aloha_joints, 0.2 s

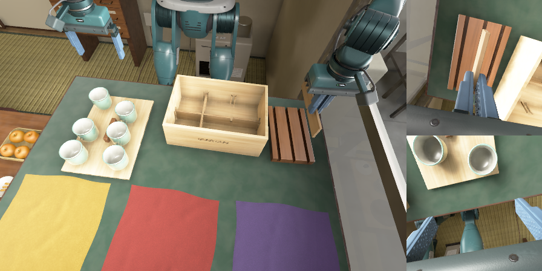R joints 88 59 -101 126 -98 81 -112, 357 -216 928, 0 0 -100, 0 -100 0, 110. L joints 87 65 -100 93 -92 77 -149, 466 381 911, 1 0 -100, 4 -100 0, 5. Torso joints 422. Base. Camera 847 132 1342, -52 -5 -85, -12 99 2
[1.520, 1.135, -1.749, 1.624, -1.611, 1.344, -2.606, 0.05, 1.542, 1.021, -1.758, 2.196, -1.708, 1.408, -1.954, 1.00, 0.422, 0.000, 0.000, 0.000]

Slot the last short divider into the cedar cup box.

[1.524, 1.082, -1.734, 1.695, -1.625, 1.367, -2.497, 0.00, 1.542, 1.021, -1.758, 2.196, -1.708, 1.408, -1.954, 1.00, 0.422, 0.000, 0.000, 0.000]
